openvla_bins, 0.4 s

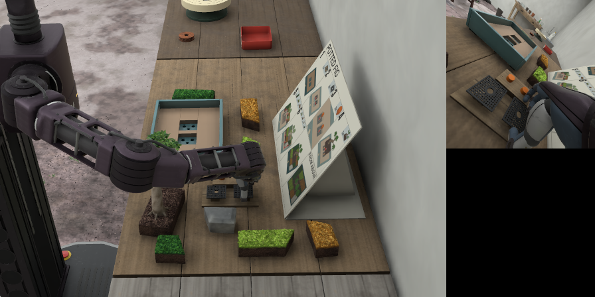R 49 106 1432, 2 80 59, 2 -59 80, 34, tips 12 7 93, 12 71 93, 5 36 62, -8 33 55, -18 33 50. Base. Camera 957, -2 -80 -59

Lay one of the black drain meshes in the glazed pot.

128 128 128 128 128 128 80 129 133 126 128 123 127 128 128 128 128 128 128 128 128 128 128 128 128
